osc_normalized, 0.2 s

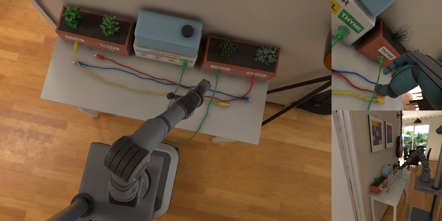R 463 -197 106, 6 -22 -97, 90 -41 15, 16, tips 13 20 104, 13 60 105, 6 37 62. Base. Camera 211 -80 1138, 14 1 -99, 21 -98 2

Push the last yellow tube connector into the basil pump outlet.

[-0.031, -0.071, -0.004, -0.141, 0.079, 0.159, 0.59, 0.000, 0.000, 0.000, 0.000, 0.000, 0.000, 0.000, 0.000, 0.000, 0.000, 0.000, 0.000]
